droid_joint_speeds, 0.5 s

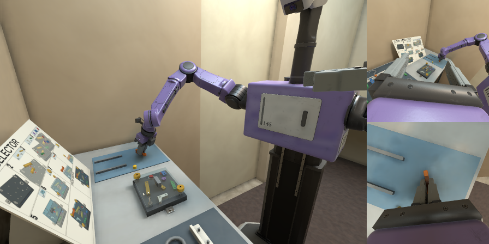R joints 147 56 5 105 -79 -70 -51, 483 -510 27, 13 -43 -89, -96 -29 0, 9. L joints 151 84 54 126 -11 -37 140, 446 144 401, 39 -92 -9, -92 -39 -3, 94. Torso joints 715. Base. Camera 822 230 429, -61 -73 -31, -76 65 -2

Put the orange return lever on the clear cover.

[-0.13, -0.43, 0.30, -0.10, 0.52, -0.21, 0.31, 1.00, 0.00, -0.01, 0.00, 0.00, 0.01, 0.00, -0.01, 0.00, 0.000, 0.000, 0.000, 0.000]
